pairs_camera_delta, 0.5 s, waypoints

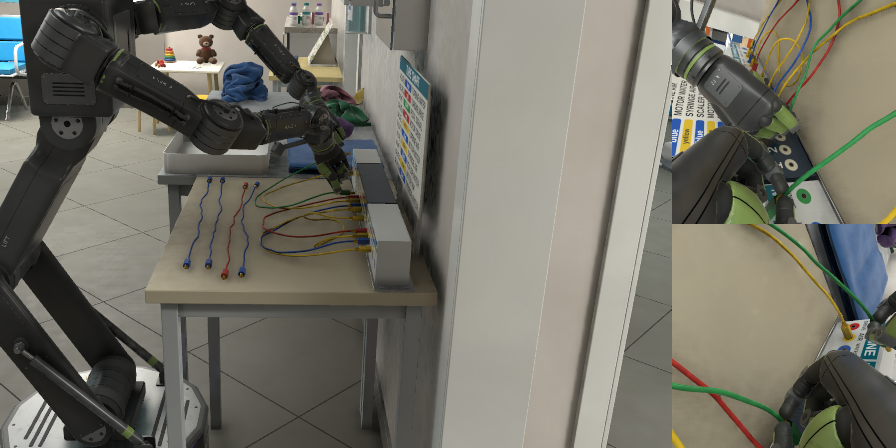R 9 -72 1830, 43 89 14, -6 -13 99, 0, tips 17 36 107, 19 54 109, 7 43 68, -10 42 59, -22 40 54. L 3 -171 1938, 52 79 32, -4 -35 94, 0, tips 18 -38 107, 19 -55 108, 6 -44 67, -10 -41 60, -21 -40 54. Base. Camera 597, 3 -94 -34

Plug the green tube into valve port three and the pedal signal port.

R: position x=+8 y=+2 z=+0 rotation rx=+0.4 ry=+0.0 rz=+0.0 thumb thumb_x=+1 thumb_y=+4 thumb_z=-2 index index_x=+1 index_y=-3 index_z=-2 middle middle_x=+0 middle_y=+0 middle_z=+0 ring ring_x=+0 ring_y=+0 ring_z=+0 little little_x=+1 little_y=+1 little_z=+0 | L: position x=+0 y=+0 z=+0 thumb thumb_x=+0 thumb_y=-3 thumb_z=-1 index index_x=+1 index_y=+3 index_z=-2 middle middle_x=+0 middle_y=+0 middle_z=+0 ring ring_x=+0 ring_y=+0 ring_z=+0 little little_x=+0 little_y=+0 little_z=+0 | base forward=+0 left=+0 turn_left=+0.0
